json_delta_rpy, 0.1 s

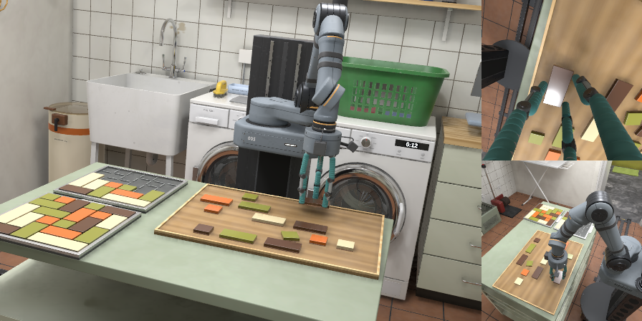R 372 236 49, 0 0 -100, 42 91 0, 58. Camera 1891 456 573, -92 -27 -27, -31 95 9

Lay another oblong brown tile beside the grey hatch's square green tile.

{"arm": {"position": {"x": 4.8, "y": -20.8, "z": 3.6}, "rotation": {"roll": 0.0, "pitch": -0.2, "yaw": 3.8}, "grip": 0.38}}
